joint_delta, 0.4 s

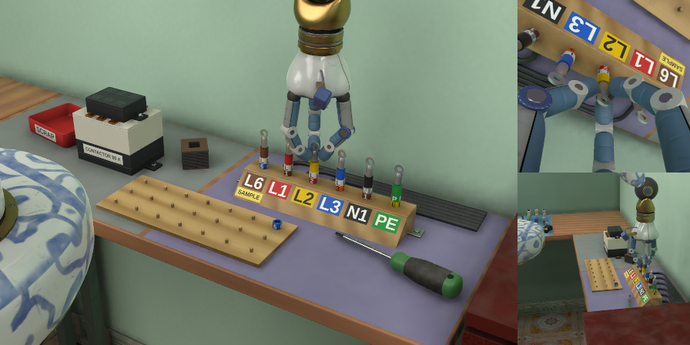R joints 13 50 9 87 -10 43 -97, 583 -68 803, 0 0 -100, -12 99 0, 12, tips 0 -14 146, 12 7 147, -12 7 146. Torso joints 519. Base. Camera -151 -544 1243, 69 54 -48, 62 -78 1

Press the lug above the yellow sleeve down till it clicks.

R500500500500500500500493t500503499i497498499m503498499 B500500500
